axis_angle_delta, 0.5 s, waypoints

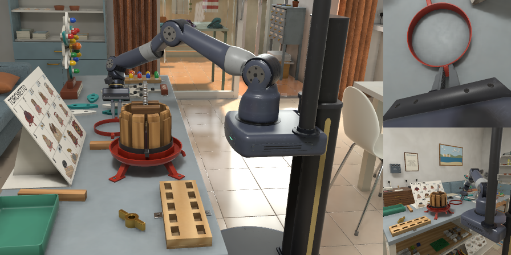R 581 -283 18, 2 47 -88, 100 -3 0, 12. Base. Camera 493 1378 587, -13 -93 -35, -99 13 2

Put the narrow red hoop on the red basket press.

position: -3.1 9.2 17.2; rotation: 0.72 0.28 0.63 0.7; gripper: 0.0
base: 0.0 0.0 0.0
